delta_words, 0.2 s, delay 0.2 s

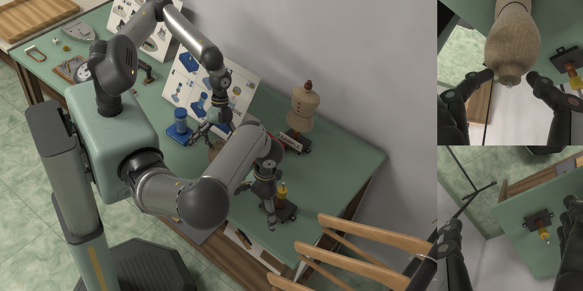R 155 1078 736, -1 100 0, -47 -1 88, 126, tips 0 -75 145, 23 74 147, 0 74 147, -23 74 147. L 48 1192 1077, 2 91 -41, 100 0 5, 42, tips 0 31 144, 23 -102 129, 0 -29 147, -23 -103 129. Base. Camera 1381, 3 74 67, 100 -4 0

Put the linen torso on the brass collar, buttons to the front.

Ri500500500 L right 0 tipaway 0 close 17t500491501i500500501m500511500r500500500 B500500500
